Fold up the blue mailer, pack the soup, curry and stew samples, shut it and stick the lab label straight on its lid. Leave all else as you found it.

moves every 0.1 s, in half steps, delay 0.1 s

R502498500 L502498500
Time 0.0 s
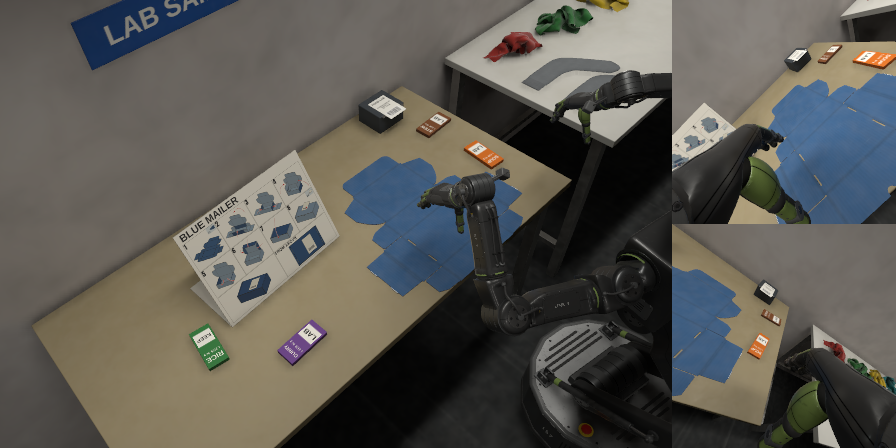C549 R651771564501600500446501584096t515488623i521606624m504606625r487607622l472604602e734746567 L559784501500600501554501416096t515512623i521394624m504394625r487393622l472396602e585787427

B500503501
B500510504
B499520507
L497500497 B498530511
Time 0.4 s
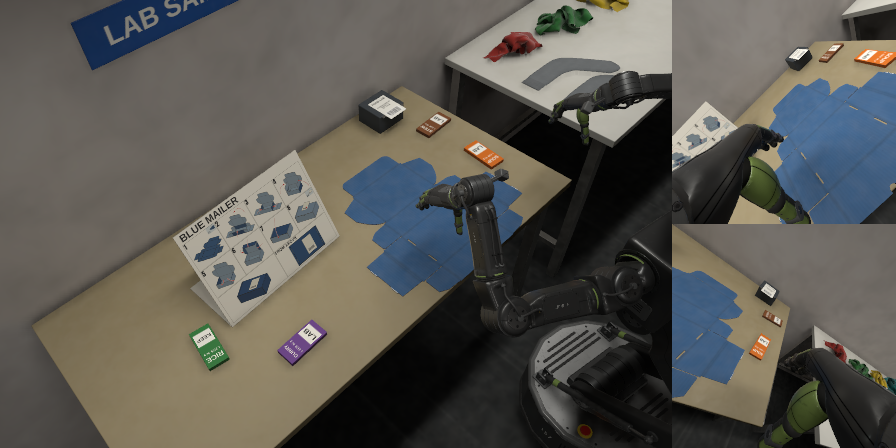C549 R647771562501600499445501583096t515488623i521606624m504606625r487607622l472604602e729745564 L556784498500600500555500416096t515512623i521394624m504394625r487393622l472396602e582787423

B498538514
B498545516
B498551518
B497555520
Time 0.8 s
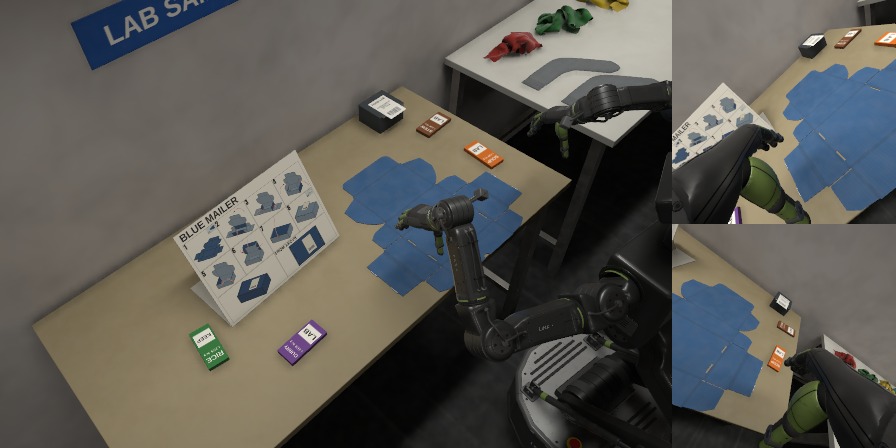C549 R627771546501600500441501581096t515488623i521606624m504606625r487607622l472604602e709745554 L538784478500600501559500419096t515512623i521394624m504394625r487393622l472396602e569787406

B497557521
B497557520
B497556520
B497553519
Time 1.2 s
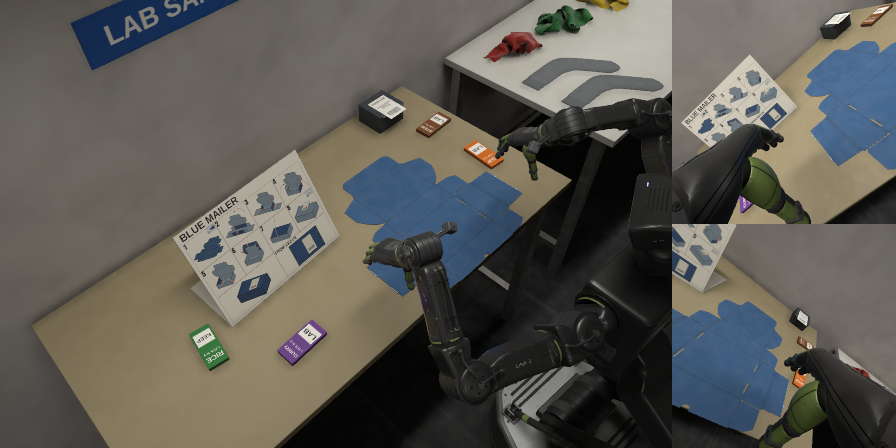C549 R602771526501600500436501577096t515488623i521606624m504606625r487607622l472604602e684746539 L518784452500600501564500423096t515512623i521394624m504394625r487393622l472396602e553787382

B497548518
B498542515
B498534512
B499526509
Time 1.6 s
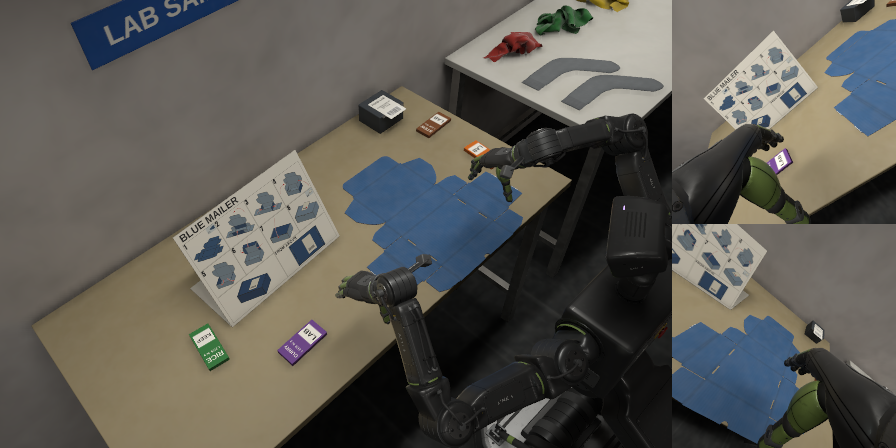C549 R584771509501600500432501574096t515488623i521606624m504606625r487607622l472604602e666746526 L504784432500600501568501426096t515512623i521394624m504394625r487393622l472396602e543787363

B499516506
hold
hold
hold
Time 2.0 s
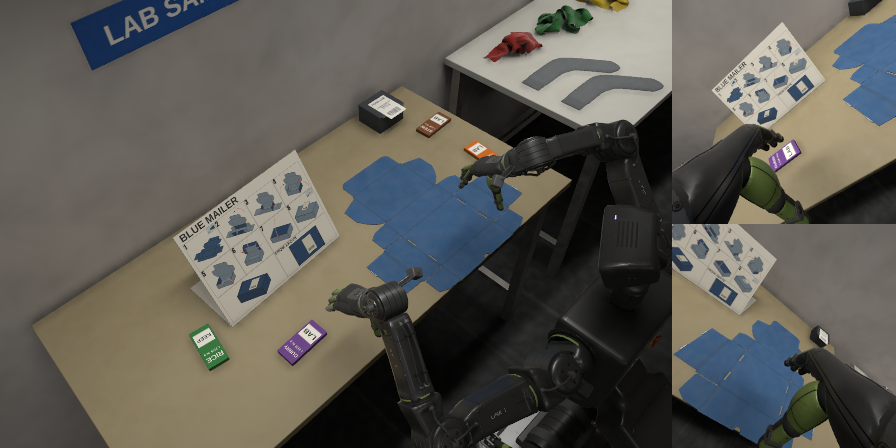C549 R581771506501600500431501573096t515488623i521606624m504606625r487607622l472604602e662746524 L502784427500600501568501427096t515512623i521394624m504394625r487393622l472396602e540787359

hold
hold
hold
hold
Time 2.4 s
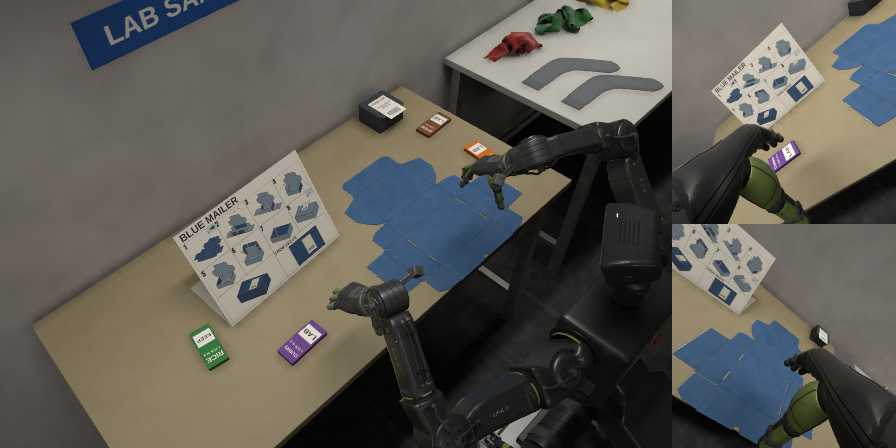C549 R581771505501600500431501573096t515488623i521606624m504606625r487607622l472604602e662746523 L501784427500600501568501427096t515512623i521394624m504394625r487393622l472396602e541787359

hold
hold
hold
hold
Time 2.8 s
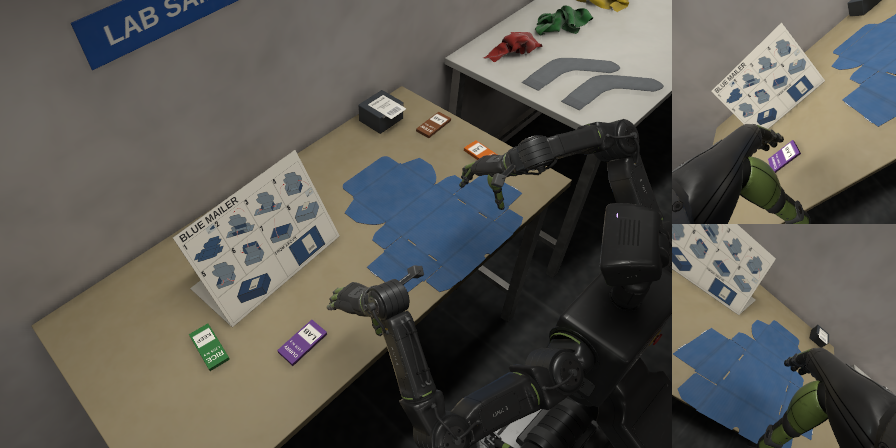C549 R581771506501600500431501573096t515488623i521606624m504606625r487607622l472604602e662746523 L501784427500600501568501427096t515512623i521394624m504394625r487393622l472396602e540787359

R502492500e498492498 L502492500e500494500
R502480502e498480498 L502478500e500482500
R502466502e498468498 L502466502e500468500
R504456501e497460497 L502456502e500460500
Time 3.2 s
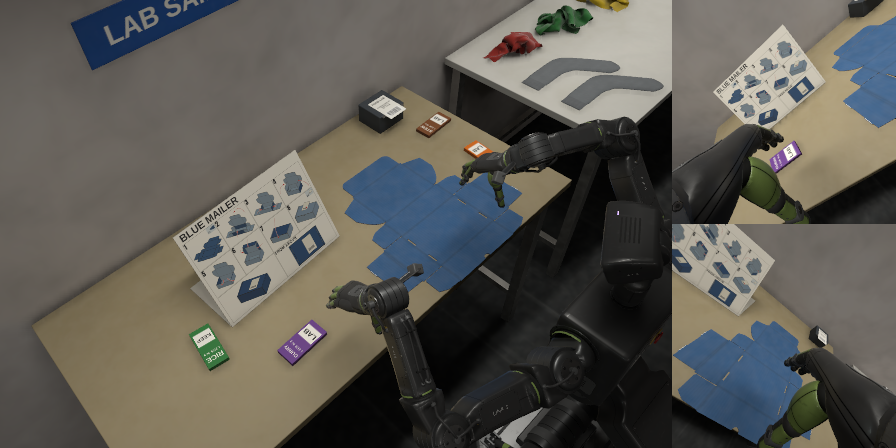C549 R581768506501600500432501573096t515488623i521606624m504606625r487607622l472604602e662744523 L501781427500600501568501427096t515512623i521394624m504394625r487393622l472396602e540785359

R504448499e497456495 L502446502e499454504
R502450500e497456495 L504448499e499456504
R502456500e497458497 L502456500e500460500
R502458502e498460498 L502460502e500460498
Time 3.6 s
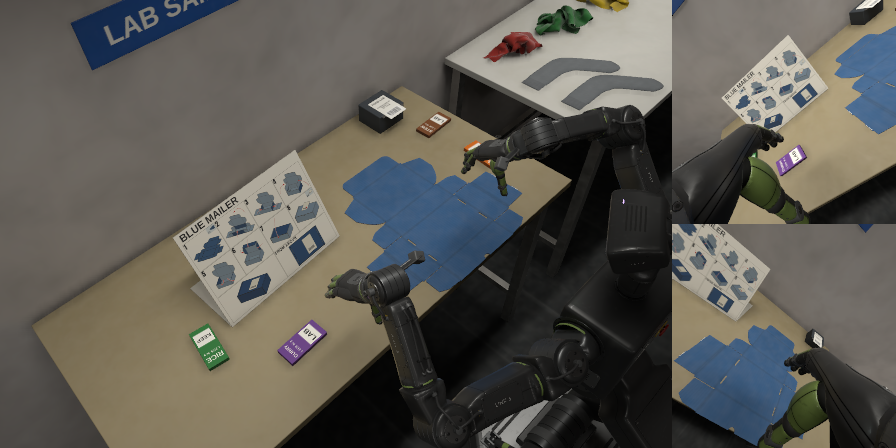C549 R581756506501600500432501573096t515488623i521606624m504606625r487607622l472604602e662732522 L501769427500600501568500427096t515512623i521394624m504394625r487393622l472396602e540773360

R502458502e498460498 L502458502e500460500
R502462502e498460500 L502460502e500462498
R504460499e498458500 L504458499e500460498
R504456499e498456498 L504454499e500458498
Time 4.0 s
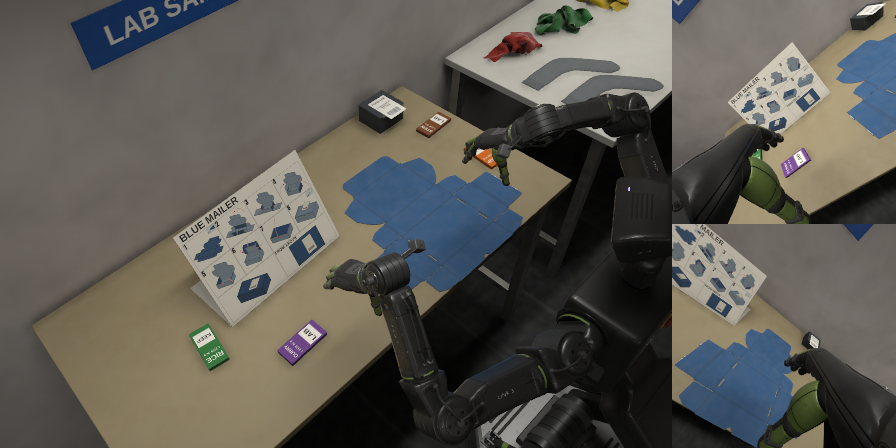C549 R581748506501600500431501573096t515488623i521606624m504606625r487607622l472604602e662725523 L501762427500600501568500427096t515512623i521394624m504394625r487393622l472396602e540766360

R504456501e500456498 L502454500e500458500
R502456502e498458498 L502456502e500458500
R502456500e498458498 L504456501e502458498
R504460499e498458500 L504460499e502460498
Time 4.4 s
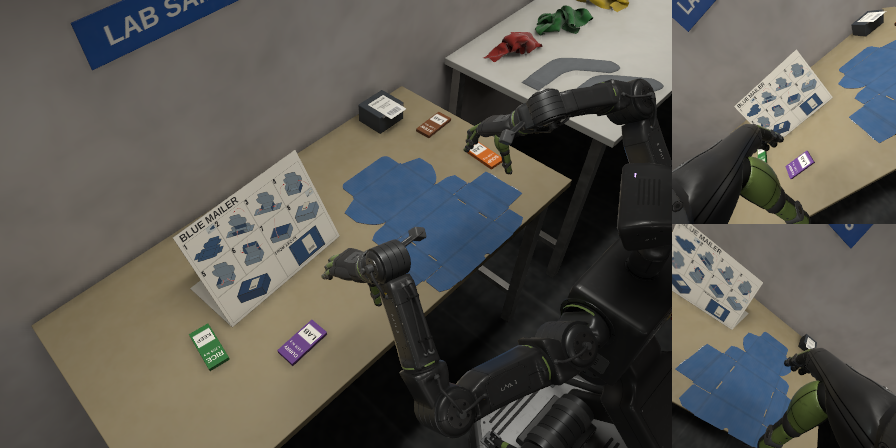C549 R581739506501600500431501573096t515488623i521606624m504606625r487607622l472604602e662716523 L501752427500600501568500427096t515512623i521394624m504394625r487393622l472396602e540757360

R504470499e499462504 L504468499e503466493
R504482499e498476502 L504480499e501480496
hold
R504498501
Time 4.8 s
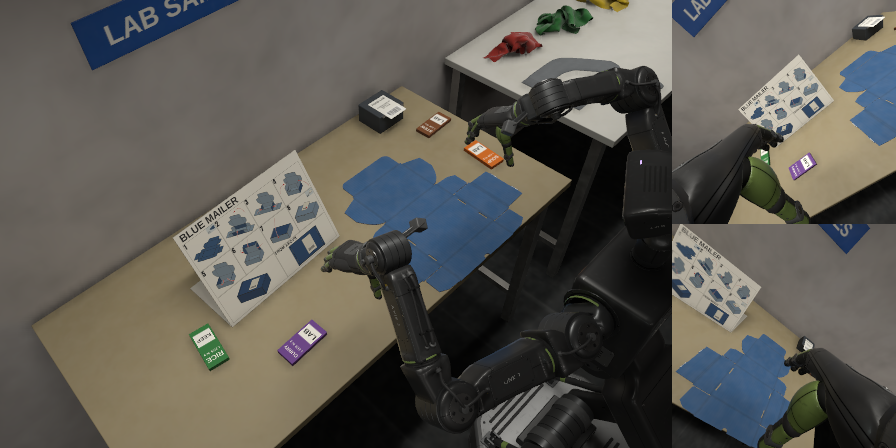C549 R581734506501600500431501573096t515488623i521606624m504606625r487607622l472604602e662708523 L501747427500600501568501427096t515512623i521394624m504394625r487393622l472396602e541750359

hold
hold
hold
Lt504498501i500498499
Lt530479502i501490496m500493499r500498499
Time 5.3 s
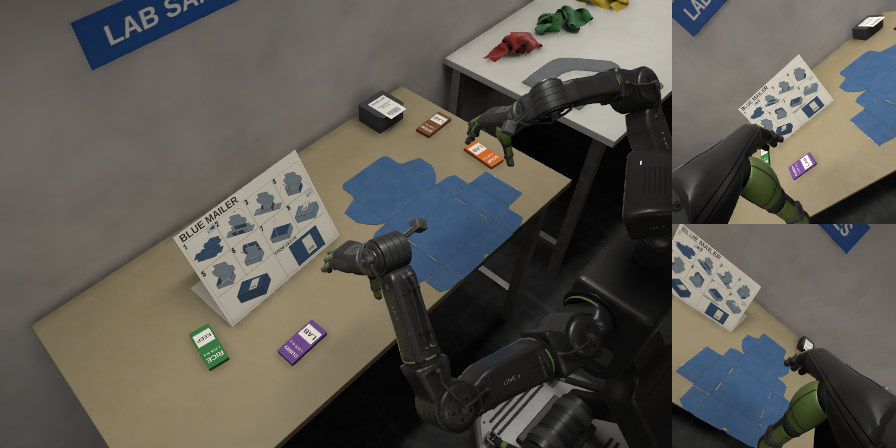C549 R581733506501600500431501573096t515488623i521606624m504606625r487607622l472604602e662708523 L501747427500600501568501427096t516512623i521394624m504394625r487393622l472396602e540750359

Lt555449491i503474485m500482496r499488496l498497498
Lt554422471i505467477m500469489r497480491l494491493
Lt519413454i505473478m500464480r496469480l490483485
Lt488434461i503483483m500477485r496476483l491484485
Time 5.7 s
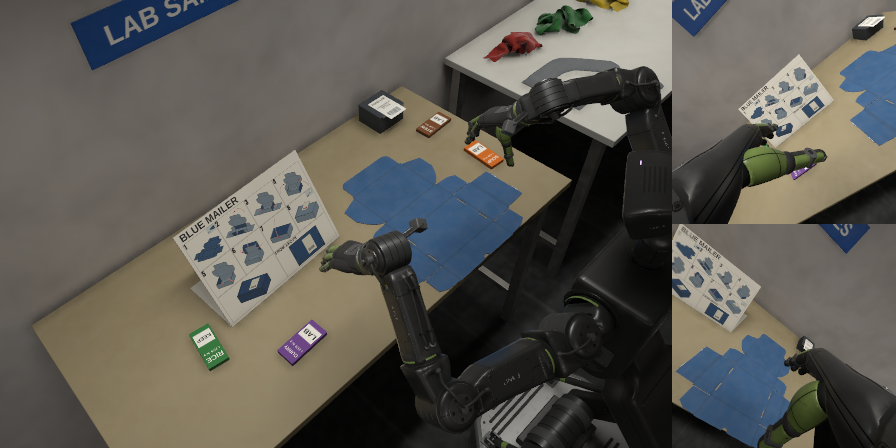C549 R581733506501600500431501573096t515488623i521606624m504606625r487607622l472604602e662708523 L501747427500600501568500427057t580434597i525364606m504361614r485371611l467388597e540750359

Li501493492m501488490r498487489l494490489
Lt485486492i500497496m501495496r499495494
Lt492494497m500496497
L502498502t495497499i500499499m500498498
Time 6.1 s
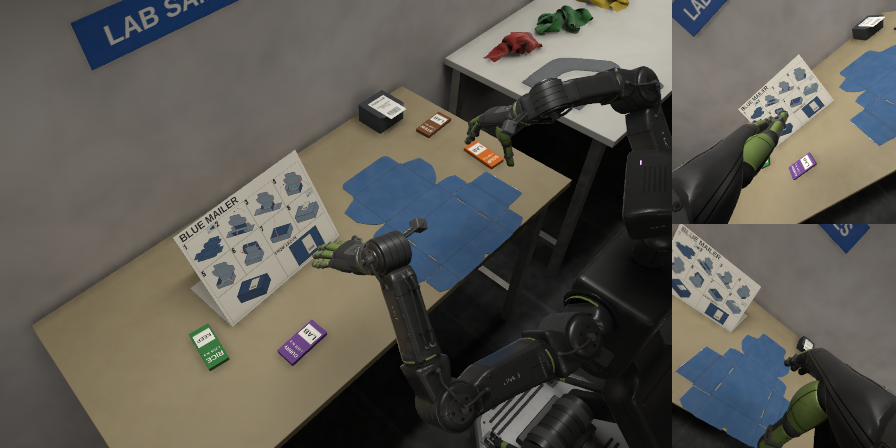C549 R581733506501600500431501573096t515488623i521606624m504606625r487607622l472604602e662708523 L501747427500600501568501427029t558398575i526359601m505347603r483356598l461380589e540750359

L503498503500502500500i500499499r500499499
L504502507498504500500i500499498
L503504514497508503500i501498497
L503508522497510503500
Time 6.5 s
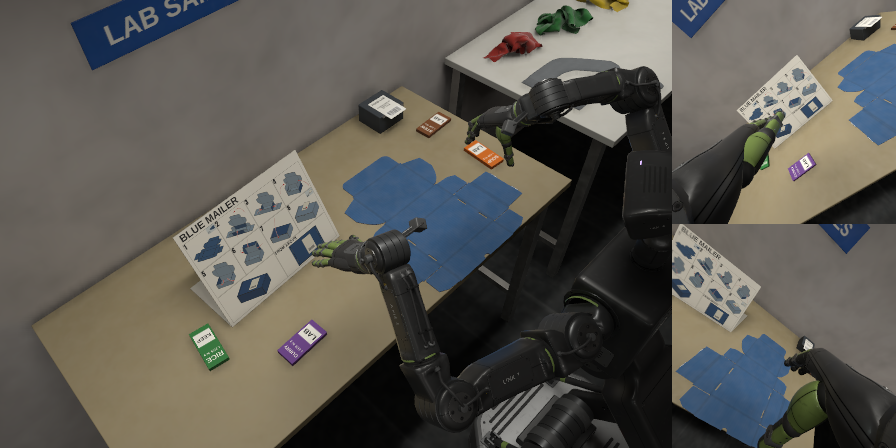C549 R581733506501600500431501573096t515488623i521606624m504606625r487607622l472604602e662708523 L501748429499600499566500425028t556396575i526360601m504347602r482355597l461380589e540749360

L504512528497514503500e491506514
L503516532497518505500i500497496e489510517
L502520538497520505500e488510519
L505524544497522503500e487508523
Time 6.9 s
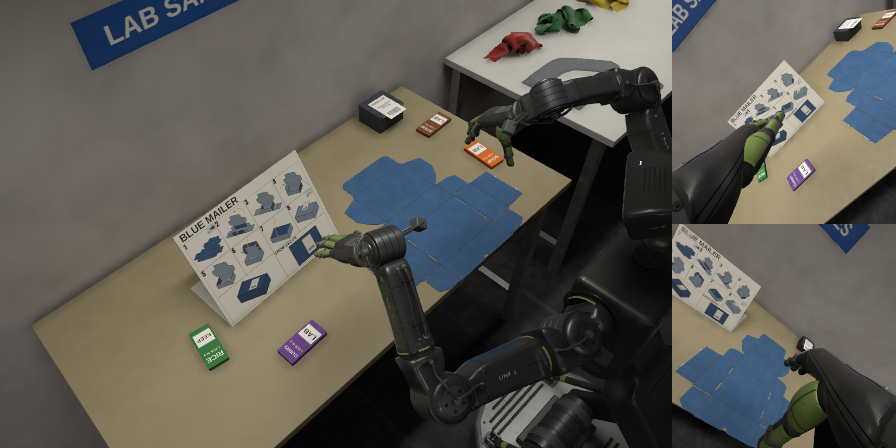C549 R581733506501600500431501573096t515488623i521606624m504606625r487607622l472604602e662708523 L501752436496600497556499417028t556396575i526360601m504347602r482355597l461380589e538751364

L507530550495526503500e485514526
L507536552497528505500e485520526
L510542555498530502500e487524523
L512548557498530502500e486530528
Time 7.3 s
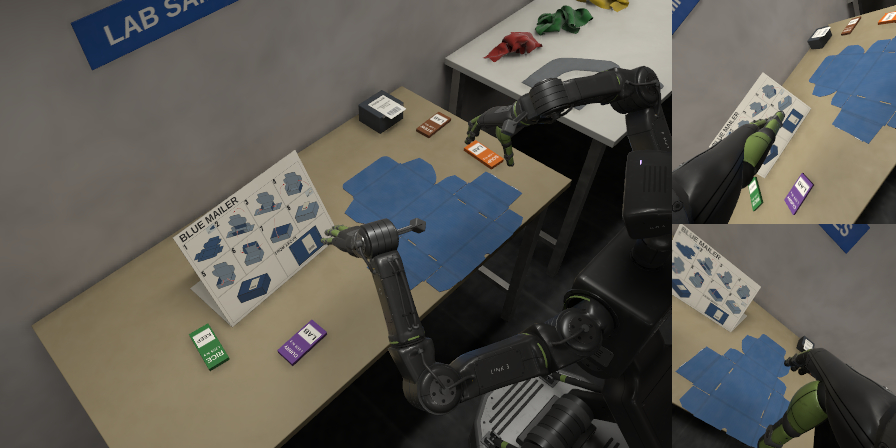C549 R581733506501600500431501573096t515488623i521606624m504606625r487607622l472604602e662708523 L502759446493600495540498408028t556396575i526360601m504347602r482355597l461380589e535753368

L514552556500532502500e484534532
L516558556502532500500e487542527
L520562557504532499500e488542529
Re498502498 L522564553506530499500e491548526
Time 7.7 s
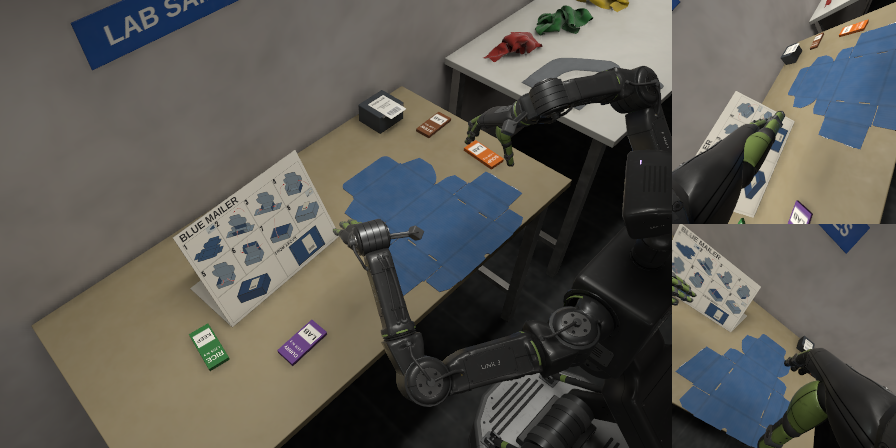C549 R581733506501600500432501573096t515488623i521606624m504606625r487607622l472604602e662708523 L504772459492600497516498401028t556396575i526360601m504347602r482355597l461380589e532760375

L523566548509528496500e495552524
L524570546509528496500e498558521
L525570540511526496500e502560518
L524570534513522495500e507564513
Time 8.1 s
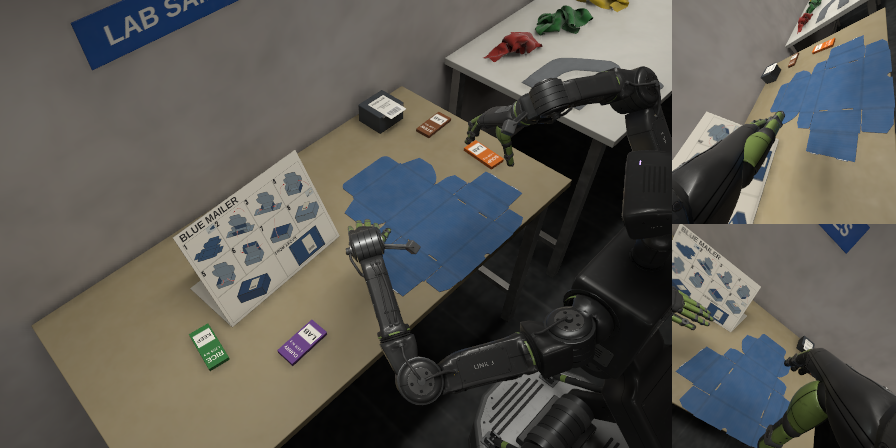C549 R581733506501600500431501573096t515488623i521606624m504606625r487607622l472604602e662708523 L509788470495600505494505400028t556396575i526360601m504347602r482355597l461380589e531772381

L525568529513518495500e510562510
L523566524513516495500e513560505
L522562518513514495500e515558505
L519560512511510494500e519556502
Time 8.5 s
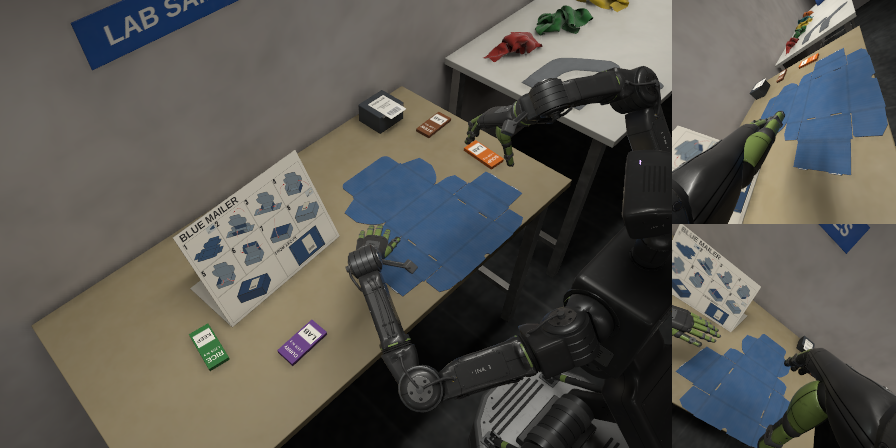C549 R581733506501600500431501573096t515488623i521606624m504606625r487607622l472604602e662708523 L515805477501599517479517404028t556396575i526360601m504347602r482355597l461380589e534789383

L518556508511508496500e520552498
L515552505511506496500e522548495
L515546501509504496500e521542493
L512540499507502496500e519536494
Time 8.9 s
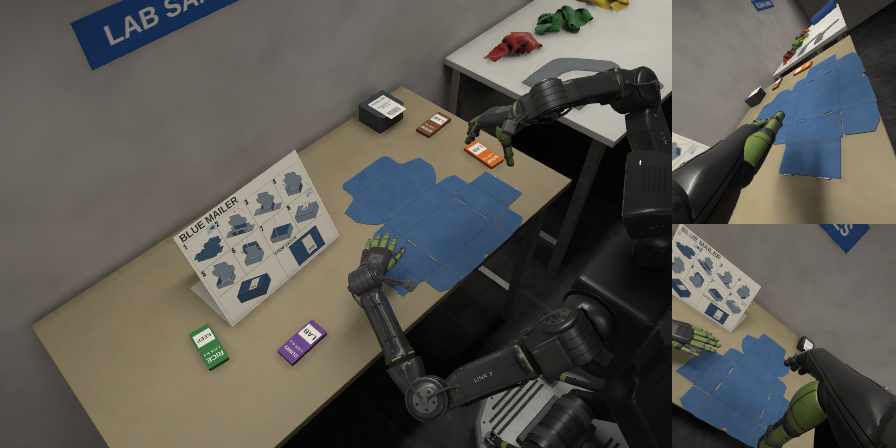C549 R581733506501600500431501573096t515488623i521606624m504606625r487607622l472604602e662708523 L517816479506597524476524406028t556396575i526360601m504347602r482355597l461380589e537797382

L512534497508502498500e519530492
L509528496506500499500e517524492
L507522496504500499500e513518495
L505514497e508514498
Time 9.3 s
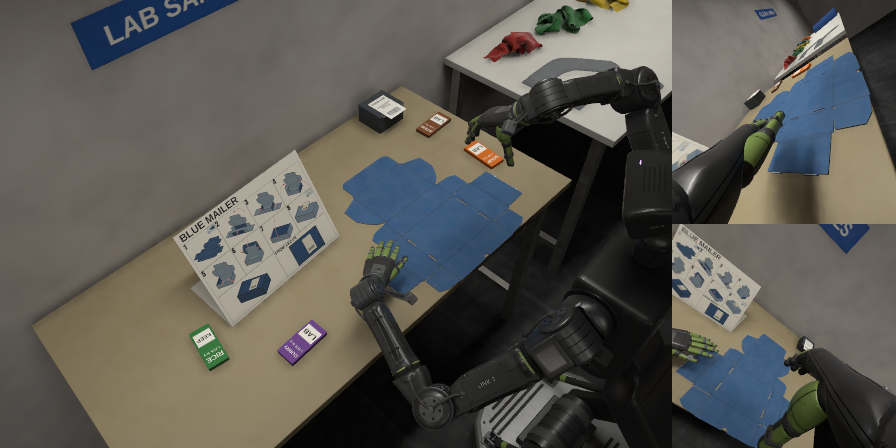C549 R581733506501600500431501573096t515488623i521606624m504606625r487607622l472604602e662708523 L519824478508595529475530408028t556396575i526360601m504347602r482355597l461380589e542805380

L504506499502500500500e504508499
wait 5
L504496499
hold
L504496499
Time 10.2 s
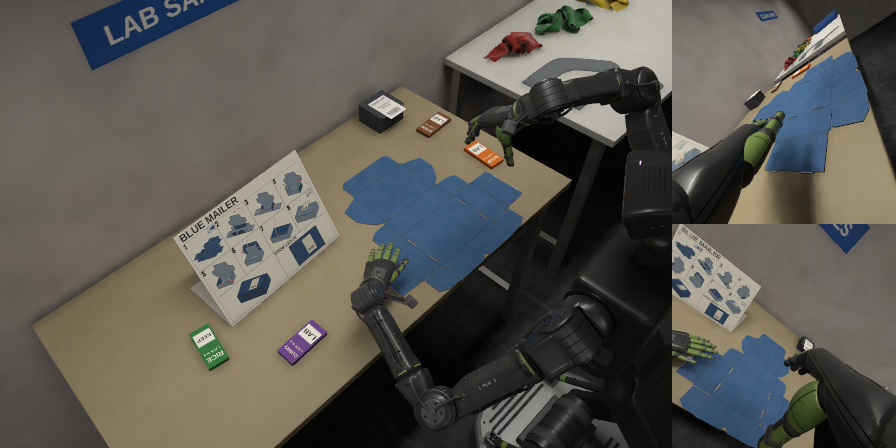C549 R581733506501600500431501573096t515488623i521606624m504606625r487607622l472604602e662708523 L519825478508595530476531408028t556396575i526360601m504347602r482355597l461380589e543806380

hold
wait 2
Rt515509502i501506498m500502500
Rt545536498i502518491m500514497r499507498l499501499
Rt559565481i504527484m500523494r498516493l497504498
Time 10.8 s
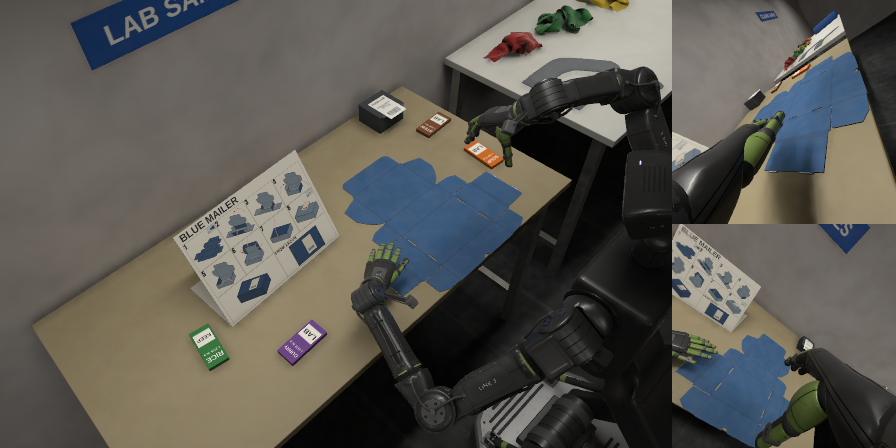C549 R581733506501600500431501573096t525493625i522609623m504608625r487607622l472604602e662708523 L520825478508595530476531408028t556396575i526360601m504347602r482355597l461380589e543806380

Rt540585461i504530477m500534485r496530483l493511492
Rt500580454i503519484m501528484l490519483
Rt479552469m501521484r497519484l492513488
Rt479524486i501503496
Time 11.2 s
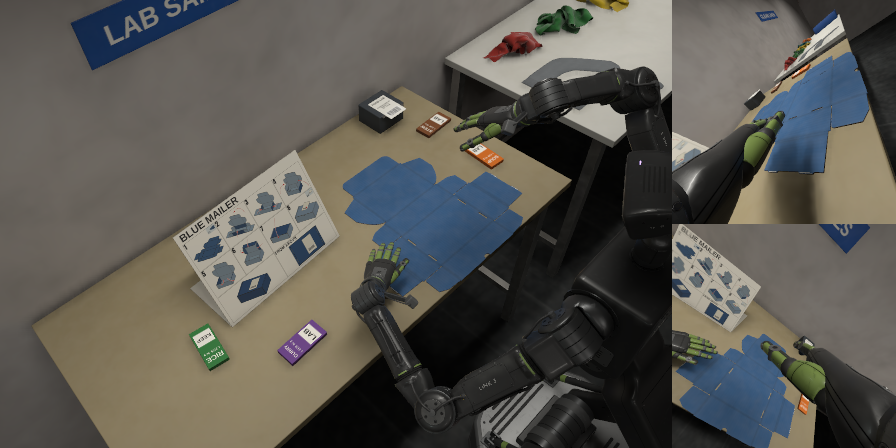C549 R581733506501600500432501573034t567595579i526641600m505648607r483639603l463619590e662708523 L520825478508595530476531408028t556396575i526360601m504347602r482355597l461380589e543806380

Rt491507496m500505495r499506494l498502497
Rt495503499i500500499l499500499
R502500498498500500500i501503496
R501504494492500502500l499503495
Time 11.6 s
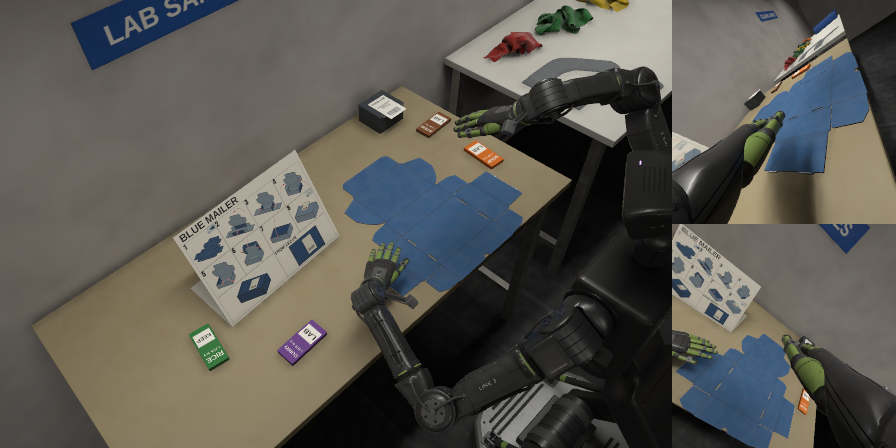C549 R581733506501600500432501573028t557603575i526639602m505653602r482645597l461619590e662708523 L520825478508595530476531408028t556396575i526360601m504347602r482355597l461380589e543806380

R497510488484500503500
R496514482475502505500e501512516
R495518475465502508500i500503496e504516520
R493518467455504510500e504524526
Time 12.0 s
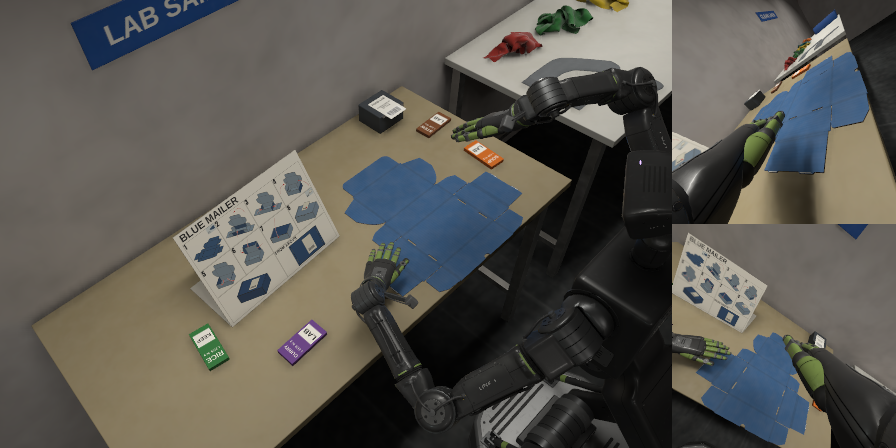C549 R579737501497598481432512572028t556604575i527640601m505653602r482645597l461620588e662711527 L520825478508595530476531408028t556396575i526360601m504347602r482355597l461380589e543806380

R493516459445506510500i500503496e502532530
R494510452434510508500e503536534
R495504450426514506500e506542536
R496490452416518502500e508548539
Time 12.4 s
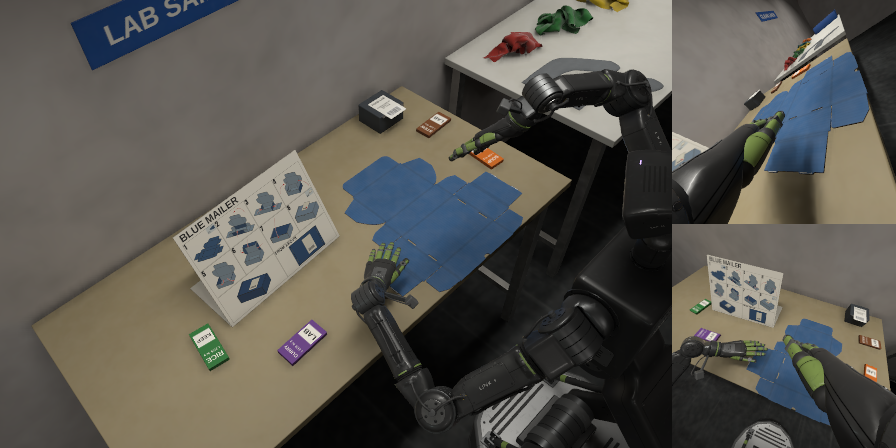C549 R576739489488577438436542564028t556604575i526640601m505653602r482645597l461620588e663719534 L520825478508595530476531408028t556396575i526360601m504347602r482355597l461380589e543806379

R499478455407522497500e511556541
R501462465398526493500e515560542
R502448483390530485500e519566541
R501434504383532478500e521570539
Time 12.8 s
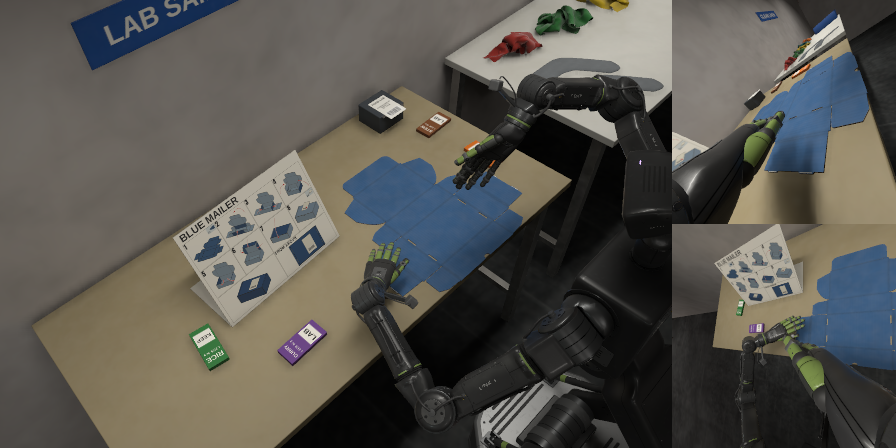C549 R575729480473515405450582527028t556604575i526640601m505653602r482645597l461621588e667732543 L520825478508595530476531408028t556396575i526360601m504347602r482355597l461380589e543806379

R499430531377532469500e524574536
R497430562371530462500e530576533
R497440591368528455500e539576528
R497456619362524450500
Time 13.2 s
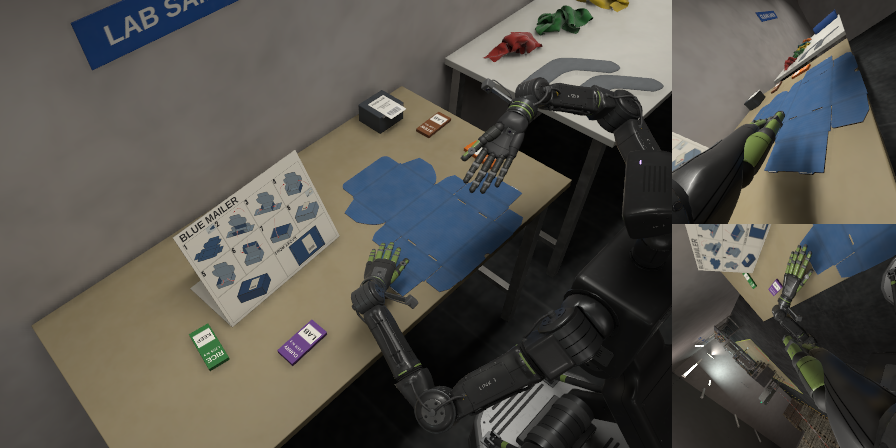C549 R572712494445444438472582450028t556604575i526640601m505653602r482645597l461621588e674748550 L520825478508595530476531408028t556396575i526360601m504347602r482355597l461380589e543806379

R496480642358520447500
R497512658355518443500
R502544663355514443500
R509576666353512446500
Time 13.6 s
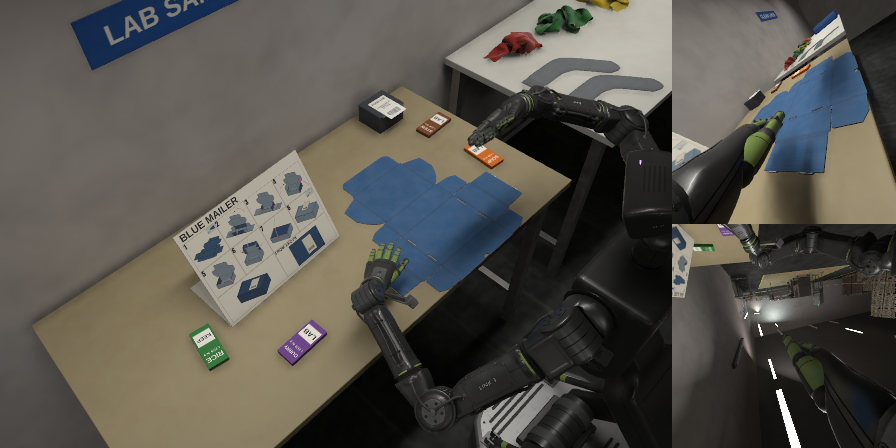C549 R570714530415450516481501402028t556604575i526640601m505653602r482645597l461621588e686764553 L520825478508595530476531408028t556396575i526360601m504347602r482355597l461380589e543806379

R516602658357512453500
R522620651366520459500
R530632647386530463500
R538642639410538464500e534558487
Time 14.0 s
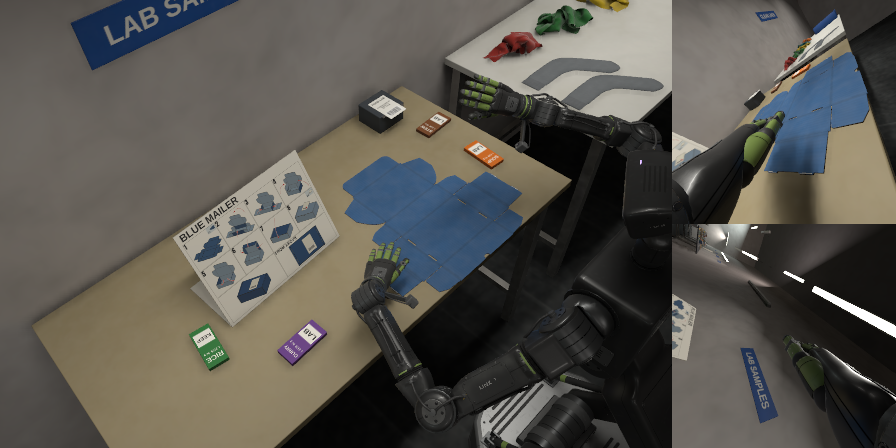C549 R574738561413508548460431439028t556604575i526640601m505653602r482645597l461621588e695774552 L520825478508595530476531408028t556396575i526360601m504347602r482355597l461380589e543806379

R548650627434538459500e523560485
R558656606449532452500e519556484
R566656578456522450500e517554482
R569650546463510451500e516552480
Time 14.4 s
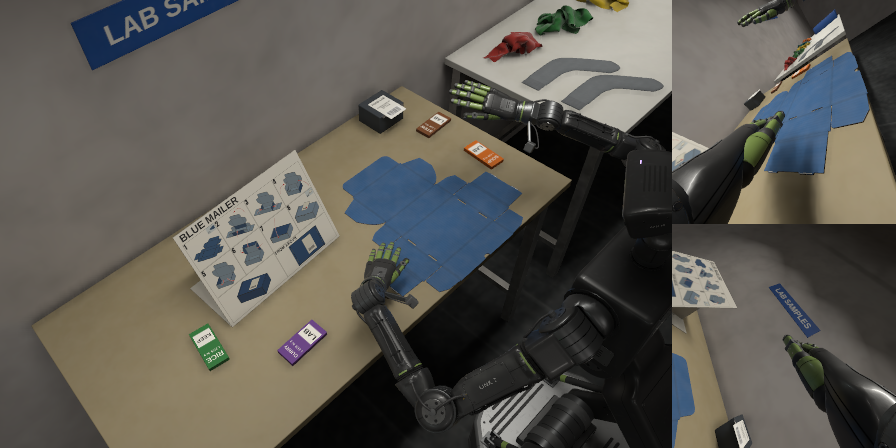C549 R588779589441564549424435493028t556604575i526640601m505653602r482645597l461621588e703788548 L520825478508595530476531408028t556396575i526360601m504347602r482355597l461380589e543806379

R572640521466498454500e516546480
R572624501469490460500e516540480
R570608485470484467500e516536480
R566590474472478475500e516532480
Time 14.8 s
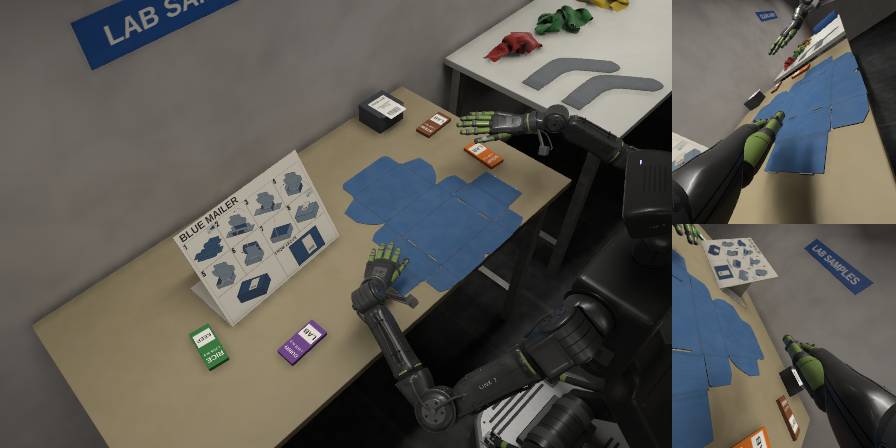C549 R604808589462588527408460501028t556604575i526640601m505653602r482645597l461621588e707798543 L520825478508595530476531408028t556396575i526360601m504347602r482355597l461380589e543806379

R563574468475476481500e515526483
R556558465479476486500e513522483
R548542467481478490500e509518486
R541530471484482493500e508516488
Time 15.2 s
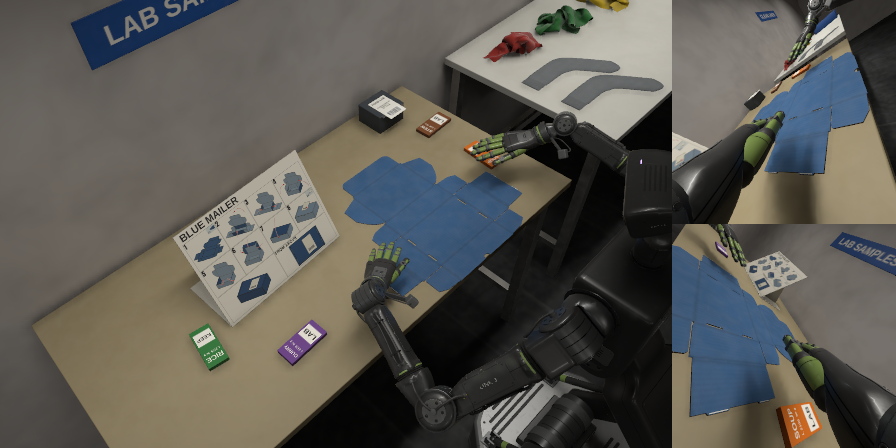C549 R616821582468595507405469491028t556604575i526640601m505653602r482645597l461621588e710802540 L520825478508595530475531408028t556396575i526360601m504347602r482355597l461380589e543806379

R533522474487484497500e506514490
R526516480490486500500
R518508488494492499500
R511504494498496498500
